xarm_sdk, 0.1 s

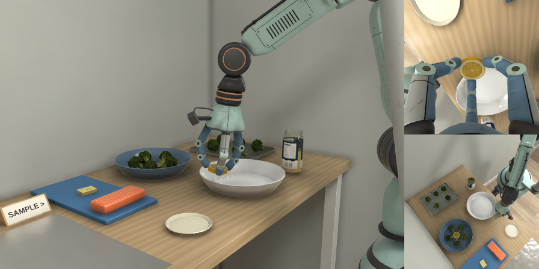R 336 182 948, 12 8 -99, 67 -74 2, 43, tips 0 -28 147, 26 15 147, -27 16 147. Base. Camera -208 927 1238, 61 -76 -23, -78 -62 -1
arm.set_servo_cartesian([336.3, 182.3, 948.3, 178.6, -8.1, 42.1])
arm.set_gripper_position(259)
arm.move_thumb(0.0, -28.4, 146.6)
arm.move_index(25.8, 15.0, 146.5)
arm.move_middle(-26.6, 15.6, 146.6)
base.move(0.0, 0.0, 0.0)

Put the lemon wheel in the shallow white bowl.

arm.set_servo_cartesian([345.2, 133.1, 944.5, 180.4, -6.5, 27.2])
arm.set_gripper_position(172)
arm.move_thumb(0.0, -25.3, 145.6)
arm.move_index(20.9, 12.1, 145.6)
arm.move_middle(-22.2, 13.5, 145.5)
